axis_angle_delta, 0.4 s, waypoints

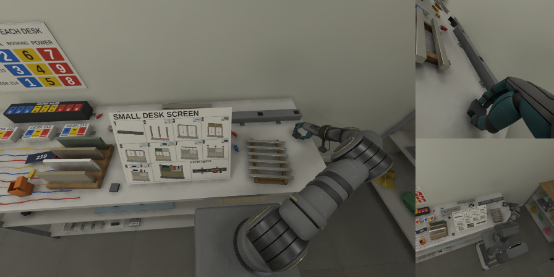R 505 -315 18, 27 13 -95, 82 49 30, 23, tips 13 22 104, 17 56 106, 3 58 106. Base. Camera 13 153 694, 59 -4 -81, -6 -100 0

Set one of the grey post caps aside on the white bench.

position: 0.0 0.0 0.0; rotation: 0.42 0.76 -0.50 0.1; gripper: 2.8; thumb: 0.0 -0.3 0.0; index: -0.1 0.3 0.0; middle: 0.0 0.3 0.0
